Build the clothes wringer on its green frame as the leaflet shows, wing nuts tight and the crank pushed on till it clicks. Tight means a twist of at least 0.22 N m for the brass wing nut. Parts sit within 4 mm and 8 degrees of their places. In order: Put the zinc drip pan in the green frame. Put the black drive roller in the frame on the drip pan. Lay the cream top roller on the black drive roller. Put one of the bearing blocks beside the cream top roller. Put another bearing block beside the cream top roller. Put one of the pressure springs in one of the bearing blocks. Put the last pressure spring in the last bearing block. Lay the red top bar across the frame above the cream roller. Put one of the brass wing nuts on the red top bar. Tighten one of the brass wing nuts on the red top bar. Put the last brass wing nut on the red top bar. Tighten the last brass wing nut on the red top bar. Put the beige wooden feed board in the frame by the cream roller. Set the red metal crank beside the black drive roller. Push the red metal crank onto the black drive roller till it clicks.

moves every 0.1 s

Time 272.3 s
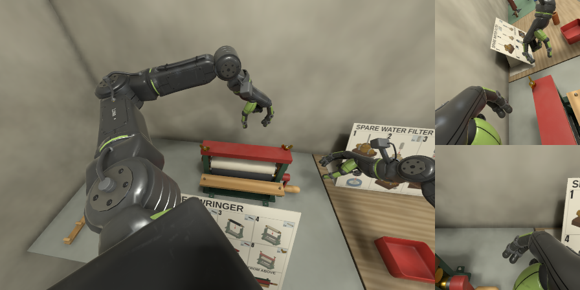C545 R596611337442580514537511592055t515511624i524582625m507581625r490540566l479539560e605565232 L531580360502600499403501474055t515488624i523418625m507418625r490460566l478461560e434548344 E553545

hold
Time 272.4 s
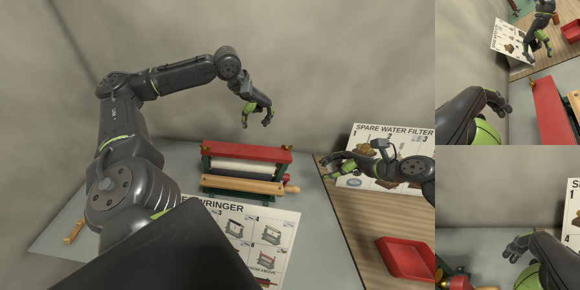C545 R596611337442580514537511592055t515511624i524582625m507581625r490540566l479539560e605565232 L531580360502600499403501474055t515488624i523418625m507418625r490460566l478461560e434548344 E553545

done
